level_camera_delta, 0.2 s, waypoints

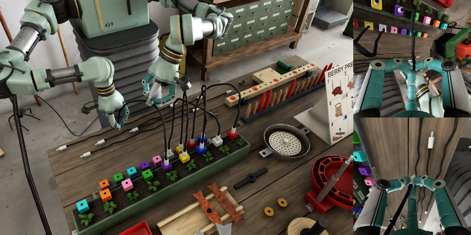R -222 700 680, 11 99 -8, -5 8 100, 8, tips 0 -12 144, 10 6 144, -9 6 144. L -79 527 605, -40 88 -24, -23 -35 -91, 11, tips 0 16 132, 10 -6 131, -10 -7 130. Base. Camera 802, 0 70 72, 100 0 0

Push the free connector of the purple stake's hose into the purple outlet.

R500501500500500500515t500524484i471483475m530482473 L500500499500500500531t500513501i514492502m486493502 B500500500
